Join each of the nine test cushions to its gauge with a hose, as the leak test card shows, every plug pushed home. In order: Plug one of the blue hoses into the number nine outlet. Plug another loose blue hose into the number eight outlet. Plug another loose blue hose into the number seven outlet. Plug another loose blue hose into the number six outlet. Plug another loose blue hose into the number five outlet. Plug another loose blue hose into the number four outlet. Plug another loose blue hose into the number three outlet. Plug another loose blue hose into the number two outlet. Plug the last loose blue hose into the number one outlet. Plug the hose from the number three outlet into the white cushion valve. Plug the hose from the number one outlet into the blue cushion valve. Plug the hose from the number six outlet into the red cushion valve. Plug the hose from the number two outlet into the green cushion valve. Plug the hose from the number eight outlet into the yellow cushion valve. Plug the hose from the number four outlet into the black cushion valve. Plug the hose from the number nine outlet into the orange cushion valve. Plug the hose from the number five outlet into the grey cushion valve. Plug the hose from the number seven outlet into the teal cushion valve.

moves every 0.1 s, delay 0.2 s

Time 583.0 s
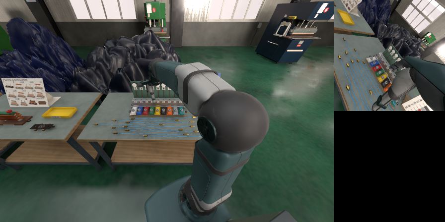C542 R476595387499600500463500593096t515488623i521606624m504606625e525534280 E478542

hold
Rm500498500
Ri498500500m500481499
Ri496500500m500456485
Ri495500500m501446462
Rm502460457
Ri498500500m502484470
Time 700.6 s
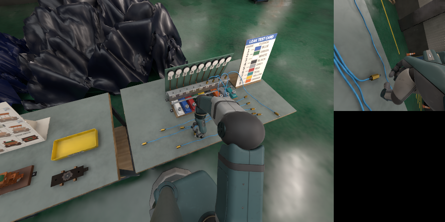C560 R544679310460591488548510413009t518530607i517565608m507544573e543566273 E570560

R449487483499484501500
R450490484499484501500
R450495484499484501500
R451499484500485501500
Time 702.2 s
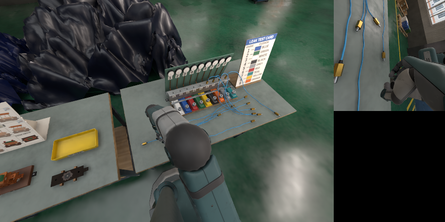C560 R492675293471590468586511450010t518529607i517565608m507543574e511562263 E570560

B541499485
B551499480
B559499478
B563499477
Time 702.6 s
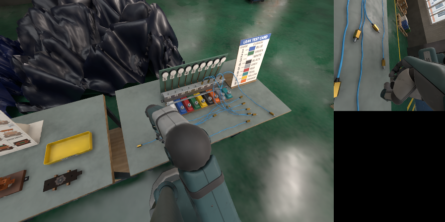C560 R492675293471590468586510450010t518529607i517565608m507543574e514562264 E570560

B564499476
R501500500500500500500 B561499477
B554499480
B544499484
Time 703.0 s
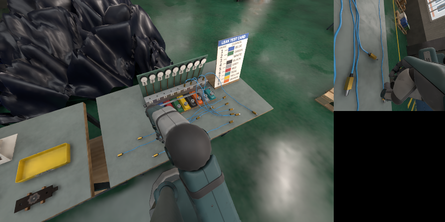C560 R492675293471590468586511450010t518529607i517565608m507543574e514562264 E570560

R498500499 B531499489
B516500495
B507500504
B508500516
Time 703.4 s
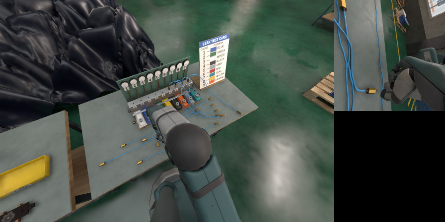C560 R492675293470590468586511450010t518529607i517565608m507543574e510562263 E570560

B516500532
B524501547
R500499500 B531501560
R499500499500499500500 B535502569
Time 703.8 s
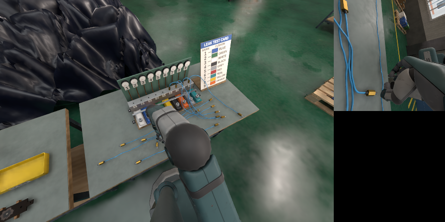C560 R492675293471590468586511450010t518529607i517565608m507543574e510562263 E570560

R500500499 B538502574
B539503576
B538502572
B534502565
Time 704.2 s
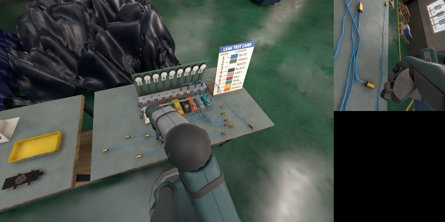C560 R492675293471590468586511451010t518529607i517565608m507543574e510562263 E570560

B528501554
B522501543
B514501527
R501500501 B506500512
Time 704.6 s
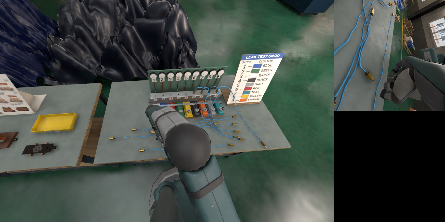C560 R491675293471590468586511451010t518529607i517565608m507543574e510562263 E570560

hold
R501500500500500500500
hold
hold
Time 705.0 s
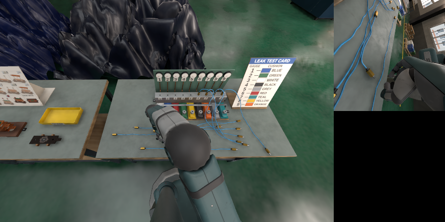C560 R492675293470590468586511451010t518529607i517565608m507543574e510562263 E570560

hold
R501502501t500499499i500501499
R504513507500502500500
R507526514500504500500t500499500i500501500
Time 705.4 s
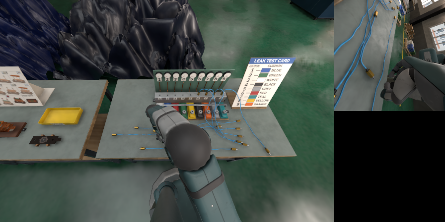C560 R492676293470590468586511451010t518529607i517565608m507543574e511563263 E570560

R508532516500504500500
R508530514500503500500
R504523508
R501517503501501500500
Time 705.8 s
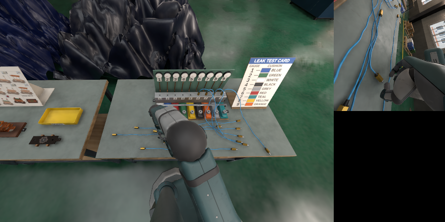C560 R495686298469590469584510447011t518529606i517566608m507544574e511572270 E570560

R500514500
R500514499
R500514500t500505500i500497502
Ri500499504
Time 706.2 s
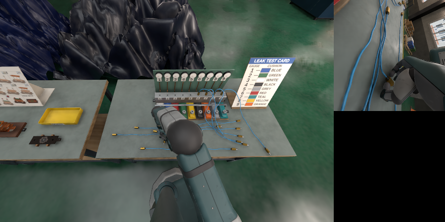C560 R495691300469590470583510445011t518529607i518565605m507544574e510576273 E570560

hold
hold
R502512502
Rt500498500i499504504
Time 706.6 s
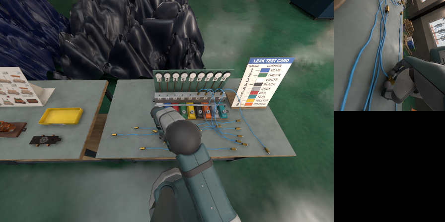C560 R494692300470590470583510445006t517533606i518564603m507544574e510576273 E570560

R503512502t501504498i500497502m500500499
Rt502512494i501490499m500500497
Rt502517491i502485497
Rt502515492m500500497
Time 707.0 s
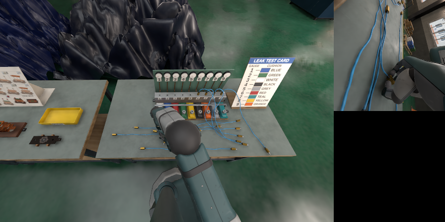C560 R494692300470590470583509445004t517535604i518564602m507544573e510576273 E570560

Rm500500497
Rm500500497
R503509503i502485497m500500497
R503505503t501514492m500500497
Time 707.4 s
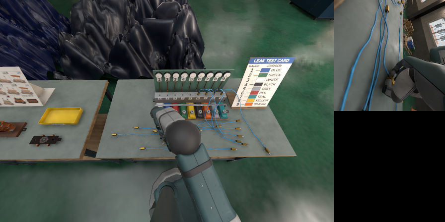C560 R494692300470590470583509445000t519538603i518563602m507544569e509576273 E570560

R503502502
R503498502t501515491i503484495m500500497
R503489502
R503476502t501516490i503483492m500501498
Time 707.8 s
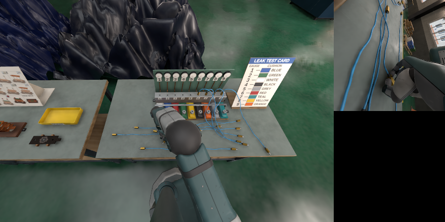C560 R495691299469590470583510446000t519538604i518562605m507544566e510575272 E570560

R502466500t501515491i501485492m500501498
R501463500t501511494i500488495
R500464500t501507496i501492497m500501498
R500464500t500506497i501493498m500501499
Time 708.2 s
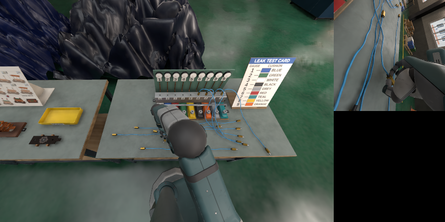C560 R495681300469590470583511446000t519538605i518562606m507545563e513567268 E570560

R500471500
R500486500t500508496i501492497m500500501
R500497500t500507496i501493497
Rt501508496i501492497
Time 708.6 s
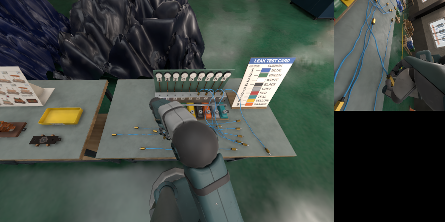C560 R495668300469590470583511446002t518537606i518561606m507546562e514561264 E570560

hold
R503497503503499503500
R507492509508498507500
R511487512513497510500
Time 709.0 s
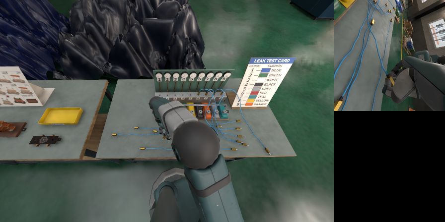C560 R495668300468590470583511446002t518537606i518561606m507545562e515560263 E570560

R512486514515497511500
R512486515516496510500t501510495i502492496
R512487516516496510500t501509495
R512488516516495509500t501511494i502491495
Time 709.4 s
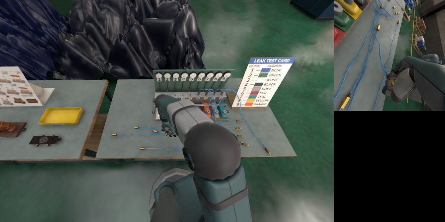C560 R499663306457589485582532453002t518537606i518561606m507545562e522551257 E570560

R512489517516495508500t502513493i502489494
R512490518517496507500t501512493i501489495
R513491519517496506500t501508496i500493497
R513492519518495505500t501510494i501491495
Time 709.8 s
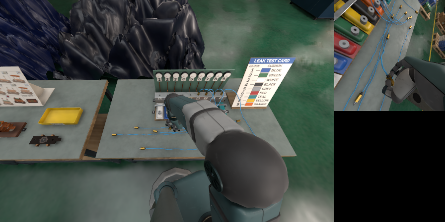C560 R504658314446584501580552469001t519537606i519561606m507545562e529543250 E570560

R514493521518495504500t501513493i502489494
R515494522518495503500t502515491i503487493
R516495523518496502500t502516490i503485492
R517497524519496502500t502518489i503484491
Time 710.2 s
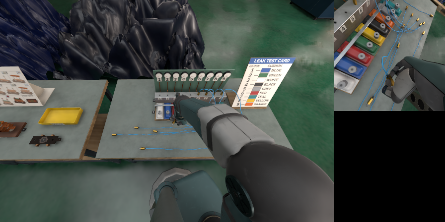C560 R510654324439577520577563492001t519537606i519561606m507545562e533540246 E570560

R518498525519496501500t502519488i502483489
R518499526519496499500
R518499526518496499500i504483490
R519499526518496498500
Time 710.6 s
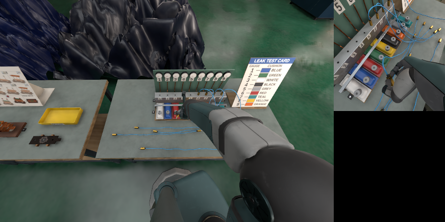C560 R516653334437570533576564511000t519538606i518561606m507545562e536540245 E570560

R519500526519496497500
R519500526519496496500
R518500526518496495500
R518500526518497495500
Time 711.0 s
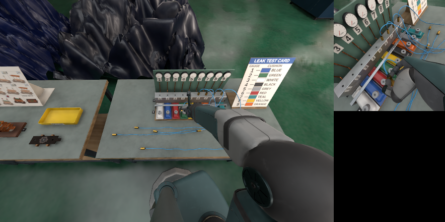C560 R523652345437562547577555532000t519538606i518561606m507545562e539542249 E570560

R518500526518497494500
R518500526518498494500
R518500526518498493500
R517500525518498492500
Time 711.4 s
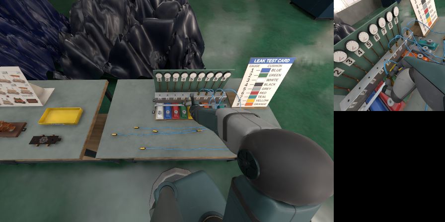C560 R530651357439554558579539548000t519538606i518561606m507545562e541547256 E570560

R517500525518498492500
R517501526517499492500
R517503527517499492500
R516508529516500492500
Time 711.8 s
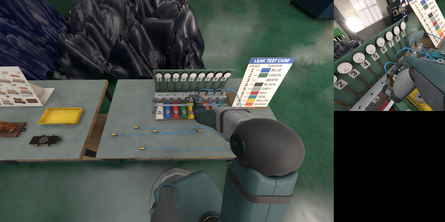C560 R537651368442544568580516557000t519538606i518561606m507545562e544555265 E570560

R514515531514500493500
R510523531510500494500
R506528527
R504524519502500499500
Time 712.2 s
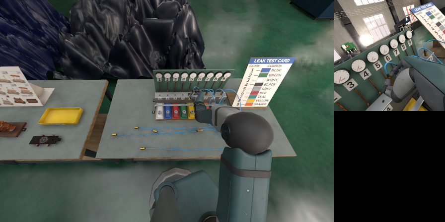C560 R542655380446536576580495559000t519538606i518561606m507545562e546569275 E570560

R502512509
Rt501517489i503484492
Rt500513492i502488494m500500499
R501500499t500509495i502491497
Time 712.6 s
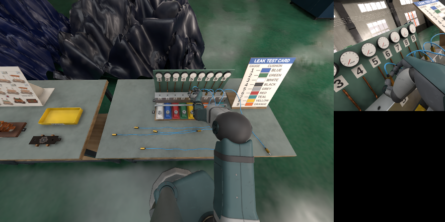C560 R543663387447534577580492559000t519538606i518561606m507545562e546577279 E570560

Rt500508496i501492497
hold
Rm500500501
hold
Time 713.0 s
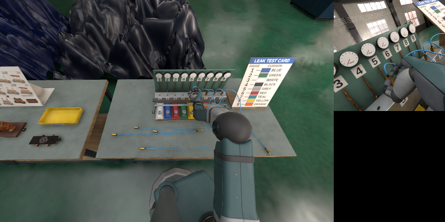C560 R544663387447535577580492559001t519537606i518561607m507545562e546577279 E570560

R500501500501500500500
R500505500502500499500
R500509500
R500509500501500499500
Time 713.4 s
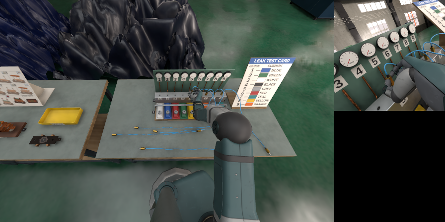C560 R544663387447534577580491559001t519537606i518561607m507545562e546578280 E570560

R500507499
R500505499
R500505500
R500504500t500510494i502490496
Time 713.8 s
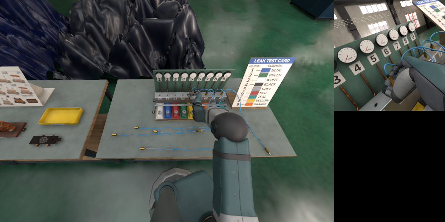C560 R544666387447534578580490559001t519537606i518561607m507545563e546581281 E570560

Rt500513492i502488494
Rt501515491i503487493
Rt501516490i503485492
R500503500501500499500t501519488i503482490
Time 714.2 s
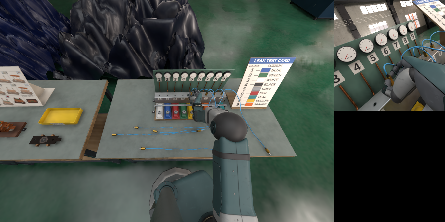C560 R544667387447534578580489559001t519537606i518561607m507545563e547581281 E570560

R500505500503499496500
R500508500504499494500
R500511499503499495500
R500512499503500497500
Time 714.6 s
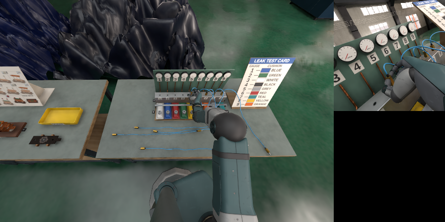C560 R544667387448533578579485559000t520538606i519561607m507545563e547583282 E570560

R500515499502500498500
R500516500501500498500
hold
hold
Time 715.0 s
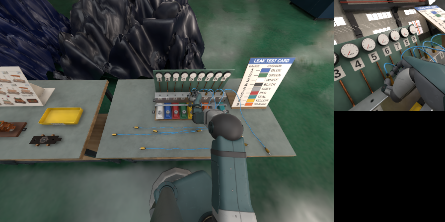C560 R544670388449532580578477559000t522539605i519561607m507545563e547587284 E570560

hold
R500505500
R500501500t499517489
R500500500499500501500t498512493i502487493m500499503
